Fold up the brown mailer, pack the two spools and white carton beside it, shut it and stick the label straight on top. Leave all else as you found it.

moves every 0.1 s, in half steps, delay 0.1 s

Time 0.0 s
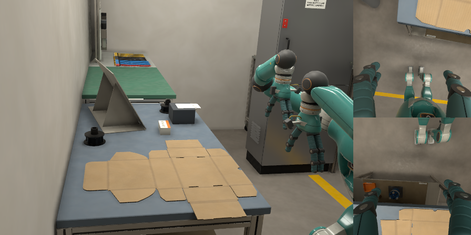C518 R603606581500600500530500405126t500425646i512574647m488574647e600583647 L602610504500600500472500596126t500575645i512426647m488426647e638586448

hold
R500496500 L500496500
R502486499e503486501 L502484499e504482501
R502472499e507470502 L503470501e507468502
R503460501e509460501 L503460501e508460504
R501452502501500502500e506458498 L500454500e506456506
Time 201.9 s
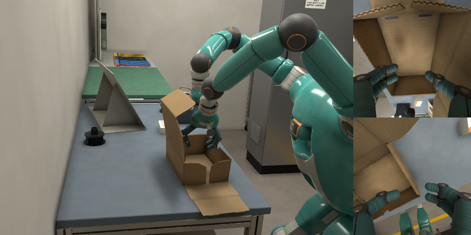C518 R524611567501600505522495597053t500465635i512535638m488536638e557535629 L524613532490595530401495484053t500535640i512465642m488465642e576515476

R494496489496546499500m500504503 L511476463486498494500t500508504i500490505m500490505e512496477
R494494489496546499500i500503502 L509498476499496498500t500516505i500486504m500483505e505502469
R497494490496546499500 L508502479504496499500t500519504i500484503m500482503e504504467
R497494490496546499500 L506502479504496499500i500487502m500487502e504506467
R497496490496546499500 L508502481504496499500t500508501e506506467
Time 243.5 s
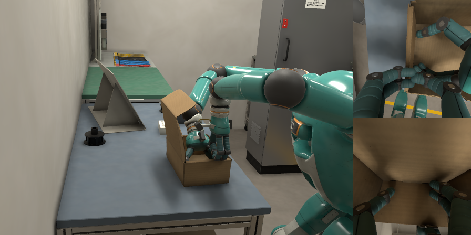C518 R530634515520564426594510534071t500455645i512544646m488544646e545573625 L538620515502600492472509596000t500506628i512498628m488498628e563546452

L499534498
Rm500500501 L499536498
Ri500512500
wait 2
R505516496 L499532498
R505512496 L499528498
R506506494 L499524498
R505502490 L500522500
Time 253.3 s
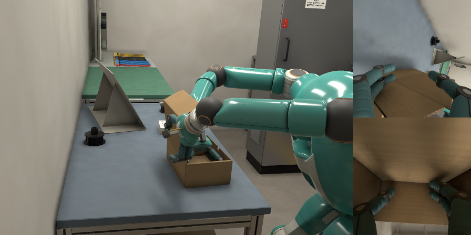C518 R531635513521564426594509534072t500455645i512543646m488544646e544574623 L500600497461565565467424556066t500541641i512458643m488458643e586554422

L516496503484500488500t500505503i500496502m500495502
Rm500490500 L516496503486498488500t500503501i500498501m500498501
L514496504494490481500t500505501i500495501m500494501
L513496502500482473500i500497500
Ri500514501 L513498502503480470500t500505500i500495500m500494500
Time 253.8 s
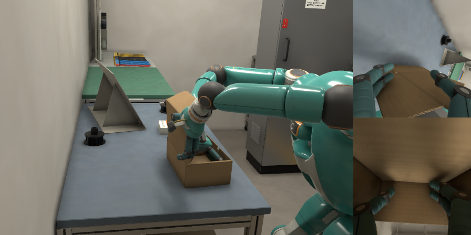C518 R531635513521564426594509534071t500455645i512543646m488544646e544574623 L505599498468577555456436563077t500547645i512454647m488452647e585548424

L511498503505478471500t500504500i500496500m500494500
Rm500490499 L512498505510476474500t500504500i500496500m500495499
Ri500514501 L513498506513476475500t500503500i500497500m500495499
L511498509515474476500
Rm500494500 L510498512517474480500t500502500i500498500
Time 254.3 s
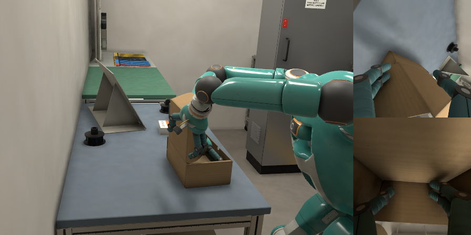C518 R530635513521564426594509534070t500455645i512544646m488541646e544574623 L508598499477580555429447547089t500553646i512448647m488445647e584546426

Rm500496500 L510500512520472483500m500499500
Ri500513500m500498500 L509500514520470485500m500501500
Rm500499500 L507500515520470489500m500503500e516494491
Rm500500501 L503500516522470495500t500499500i500501500m500504500
Rm500500501 L503502516520468498500t500495500i500503500m500503501
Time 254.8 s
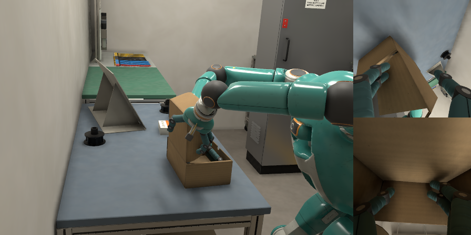C518 R530635513521564426594509534070t500455645i512545646m488539646e544574623 L511598503473574562413454518093t500555646i512446647m488443646e587546424

Rm500501501 L500504515518468498500t500489500i500508500m500508501
Rm500502501 L499502515518468503500t500479499i500515500m500515501
Ri500512500m500503501 L497502516515468508500t500479498i500517499m500517500
Rm500503501 L495502512511476507500t500479497i500517499m500518499
Ri500511500m500504501 L496500508508486504500t500513501i500492500m500496500
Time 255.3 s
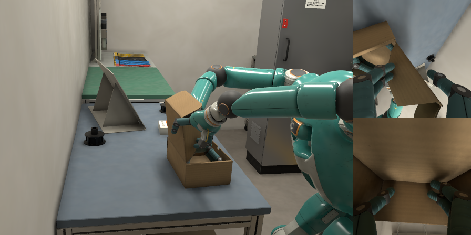C518 R530635512520564426594509534070t500455645i512545646m488539646e544574623 L511598507456564563413453487069t500540645i512456647m488452647e592543422

Rm500505501 L497502503505488503500t500520502m500491500e499470517
Rm500506501 L497504505503490503500t500523501m500487499
Ri500510501 L497502505503490503500t500509500m500491499e498468520
Ri500509501m500507502 L496502501505488503500t500502499
L499502503t500499500e499486509
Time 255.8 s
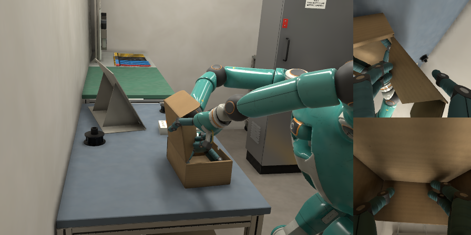C518 R530635512520563425594509533071t500455645i512546646m488540646e544574623 L510598509444558559418450472083t500551646i512452647m488449646e592535426

Rm500508502 Lm500499500e498492507
Ri500508500m500509501 L504498486m500501500
L519494460500498500500m500502501e538504475
Ri500507500m500510501 L523488440m500504501e558530450
L518482431m500505501e561554441
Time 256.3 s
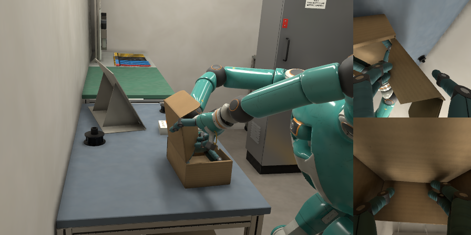C518 R530634513520563425594509533071t500455645i512546646m488541646e544574623 L511598507442556558420450468084t500550646i512452647m488446646e595533425

Rm500511501 L512476431e560560445
Ri500506500 L507470431m500506500
Ri500505500m500512500 L506474446m500507500
L502486472
Ri500504500m500513500 Lm500501500
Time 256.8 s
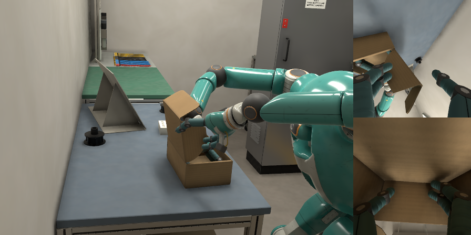C518 R530635512520563425594509533071t500455645i512546646m488541646e544574623 L516591489442556559420450468082t500550646i512452647m488451647e611545413

Ri500504501 Lm500499500
Ri500504501m500512500 Lm500498500
R504514511509500508500t500502500i500499500m500499500 L506500486
R496494535523500512500t500508500i500493500m500489500 L520498458
R487470559534502514500t500515498i500489499m500480499 L532498435
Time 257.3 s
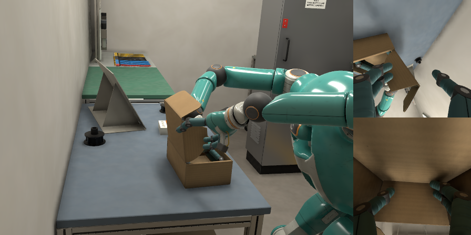C518 R531635513520565427594509534075t500455645i512543646m488552646e544573622 L516590487442556558420450468082t500551646i512452647m488452647e612546412

R486450569536502514500t500524496i500482498m500477498 L539496433
R490444573533500512500t500522494i500483497m500481496 L546498439
R492442574532500509500t500491501i500506500m500506500 L554500445
R498438574532500507500t500484502i500511501m500512501e530424516 L561502455
R508434571536502507500t500481502i500514501m500514501 L569504467500498500500
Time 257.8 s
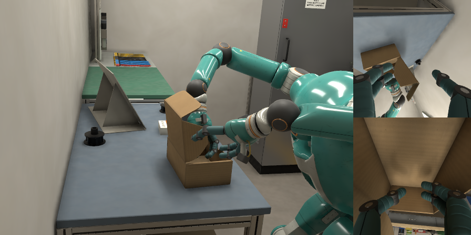C518 R528624532512586451593508536032t500478641i512527644m488527644e549549626 L528590470442556559420450468082t500551646i512452647m488451647e631556407

R514432569538502509500t500488501i500510501m500509501 L574506476e581546504
R517434568538502509500t500492502i500507502m500507502 L576508482e576554509
R510448572535494510500t500489502i500510502m500510502 L575508486
R495474583526476515500t500483501i500516501m500516501 L575508486e581534523
R484494583516468516500t500480500i500521500m500521500 L565506488e569520524
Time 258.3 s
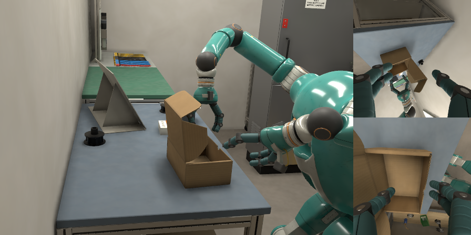C518 R530607552503598481592504539073t500454645i512545647m488545647e559531629 L548591463441556558420450467082t500551646i512452647m488451647e654569408

R485502559509476510500t500484500 L544504494e546512519
R489502537506484506500 L528504495
R491504530506486506500 L525504494
R491500530504486507500i500501500 L525502494e528494514
R491502532504486507500 L526504496e534444521
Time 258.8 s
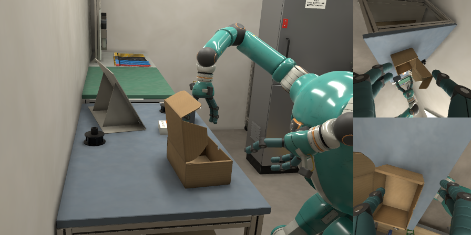C518 R527606567496599490581509558114t500434646i512565647m488565647e563532638 L560592461441556558420450467082t500551646i512452647m488451647e667573413

R487502544507480508500 L520502498e530424522
R478504570511470513500 Le514456512
R469506588512462517500
R464508591512460519500
R459508589512460519500
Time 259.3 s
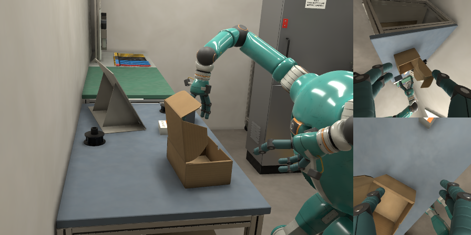C518 R521607583486599495564512576115t500434646i512566647m488565647e569534649 L564593460441556559420450467082t500551646i512452647m488451647e673563417

R457508587512458519500e535518545
R454508586515458520500
R451508585513458521500
R450510585512460519500
R448510586512460519500
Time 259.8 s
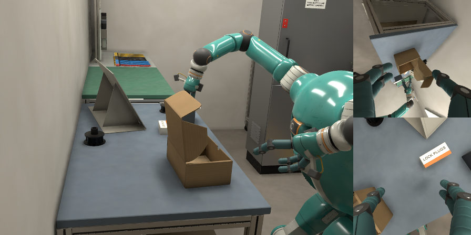C518 R510609605471596498531511595115t500434646i512566647m488565647e579541662 L564593460441556559420450467082t500551646i512452647m488451647e673563417

R450510585513458521500
R450510585513458521500
R459508570512466517500
R479504534
R496500508
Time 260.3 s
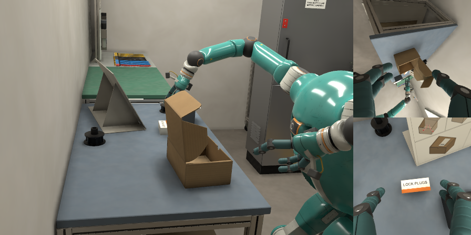C518 R495611630454589494489501599115t500434646i512566647m488565647e587548670 L564593460441556559420450467082t500551646i512452647m488451647e673563417

R499498498501500502500
hold
R500500500 L500500500
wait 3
R499500498
hold
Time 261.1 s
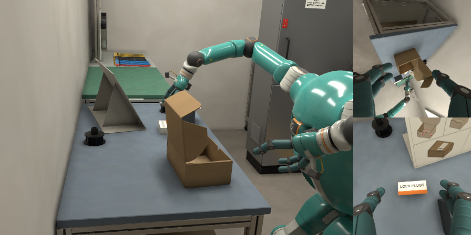C518 R494611631453588494488500599115t500434646i512566647m488565647e587548670 L564593460441556559420450467082t500551646i512452647m488451647e673563417

hold
hold
R493536498500498500500t500499500i500501500m500501500e487498492
R486574496
R487588498500496500500
R494586500
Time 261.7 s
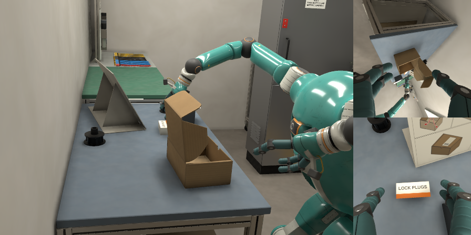C518 R493619630453588494487500599116t500433646i512566647m488566647e584548669 L564593460441556559420450467082t500551646i512452647m488451647e673563417

R498566501
R500544500t500504500i500496500m500496500
R500526500t500512500i500488500m500489500
R500516500i500488500m500489500
R500508500t500509500i500488500m500489500
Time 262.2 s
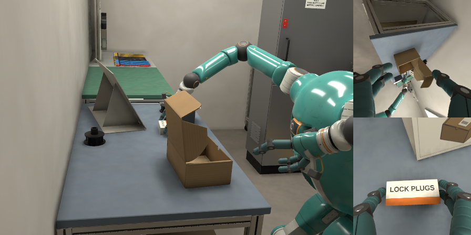C518 R492635630453588493485500599109t500437646i512563647m488562647e579552667 L564593460441556559420450467082t500551646i512452647m488451647e673563417

Rt500503500i500489500m500489500
Rt500497501i500498501m500498501
Rt500505502i500494501m500495501
Rt500515502i500491501m500493501
Rt500517502m500491501
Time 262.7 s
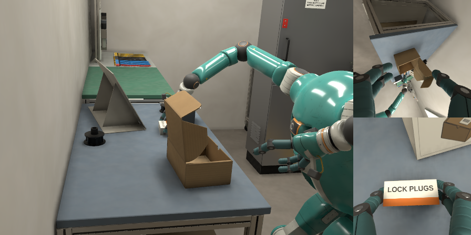C518 R492636630453588492485501599097t500440646i512554647m488554647e579552667 L564593460441556559420450467082t500551646i512452647m488451647e673563417

Rt500519500i500486500m500487500
R498498501i500485500m500486500
R500482500
R500460500i500485500m500486500
R500432500
R499412498e523474505
